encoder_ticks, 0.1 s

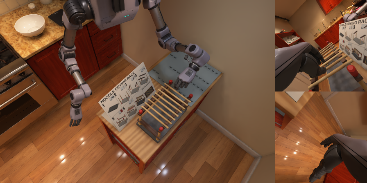R joints -17 23 97 -5 -69 0, 299 -495 46, -40 -46 -79, 91 -8 -41, 96, tips 15 -12 123, 26 105 124, 5 106 125, -16 106 122, -40 102 103. L joints 24 12 100 65 -94 -52, 544 168 280, 11 -32 -94, -28 90 -34, 17, tips 15 -31 124, 22 -63 126, 5 -63 125, -11 -40 66, -27 -38 59. Torso joints 692. Base. Camera 933 -335 1204, -44 25 -86, 48 88 0
1855,2310,3156,1989,1264,2051,96,15,-12,123,26,105,124,5,106,125,-16,106,122,-40,102,103,2323,2188,3186,2789,984,1460,17,15,-31,124,22,-63,126,5,-63,125,-11,-40,66,-27,-38,59,692,0,0,2048

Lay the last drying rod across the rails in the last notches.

1855,2311,3156,1989,1264,2051,96,15,-12,123,26,105,124,5,106,125,-16,106,122,-40,102,103,2328,2199,3261,2809,952,1535,17,15,-31,124,22,-62,126,5,-63,125,-11,-40,66,-27,-38,59,692,0,0,2048
